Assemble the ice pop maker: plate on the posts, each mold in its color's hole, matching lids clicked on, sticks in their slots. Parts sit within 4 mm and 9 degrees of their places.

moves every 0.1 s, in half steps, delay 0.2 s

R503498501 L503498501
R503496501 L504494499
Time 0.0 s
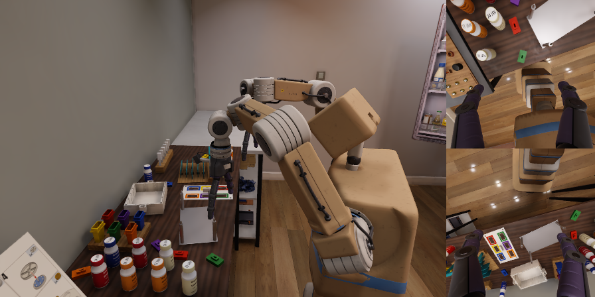C521 R525595511500600500461500408127t500426646i500574647e583540505 L497608440500600500540500592126t500575646i500426647e529540391

R504488499e498490501 L503486498e501490504
R504476499e502476503 L503476498e499478503
R504464499e502466503 L503464501e501468504
R504456499e499462498 L503456501e504462507
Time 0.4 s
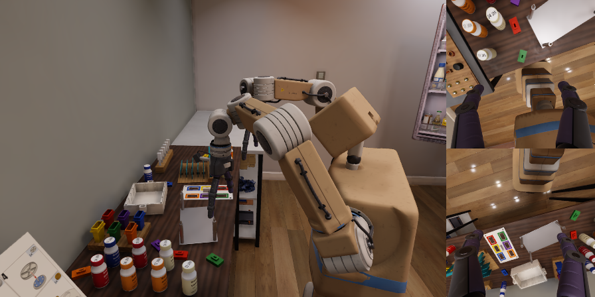C521 R525592511500600500461500408127t500426646i500574647e583538505 L497605440500600500540500592126t500575646i500426647e529538391

R503448501e504456499 L503448501e508456509
R502444499e512448504 L502444499e508452509
R503446501e511450505 L503446501e506454508
R504450499e502456503 L503450501e504456507
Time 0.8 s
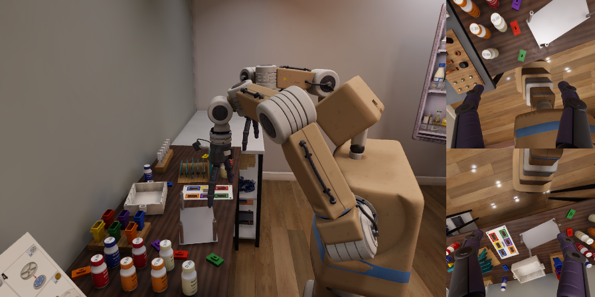C521 R525584511500600500461500408127t500426646i500574647e584531504 L497596440500600500540500592126t500575646i500426647e531531392

R502452499500500500500e497458499 L502452499e503456505
R502450499e497456499 L502450499e503456505
R503448498e497456499 L504450499e501456504
R506450498500500500500e496458498 L504452499e501458504
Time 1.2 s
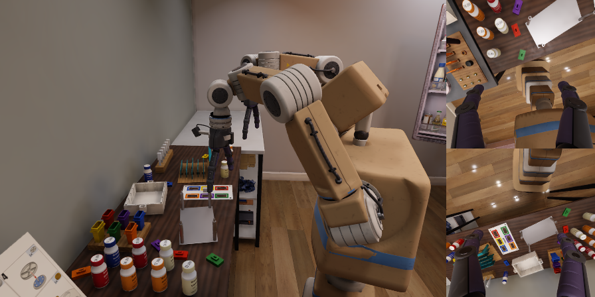C521 R525573510500600500461500408127t500426646i500574647e586520505 L497586440500600500540500592126t500575646i500426647e532521393

R506450498e496458498 L503454501e499458503
R503446498e502456499 L502452499e502456506
R503446498500500500500e499456498 L502452499e502456503
R504448499e499456498 L504452499e502456503
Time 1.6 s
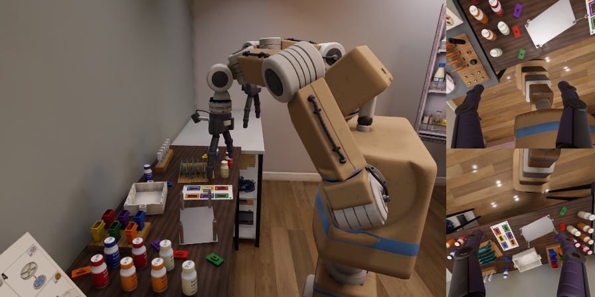C521 R525563510499600500461500408127t500426646i500574647e587510505 L497576440500600500540500592126t500575646i500426647e532511393

R504448499500500500500e499456498 L504452499e501456504
R504450499e496458498 L502454499e501458504
R504450499e498458497 L502452499e501456504
R504450499e498458497 L503452501e501456504
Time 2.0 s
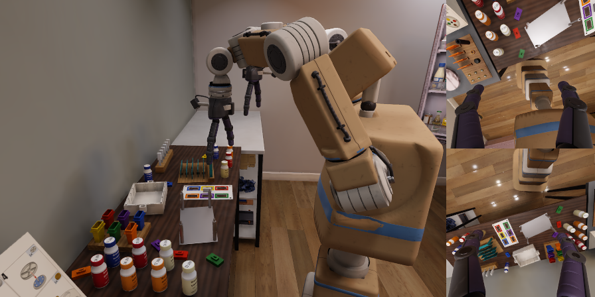C521 R526552510498600500461500408127t500426646i500574647e588500505 L497566440500600500540500592126t500575646i500426647e533501393

R504454499e493460497 L504456499e499458503
R504460499e488464496 L504462499e494458499
R503470501501500502500e490470499 L502470499e494468499
R502482499e493482500 L502482499e497482502
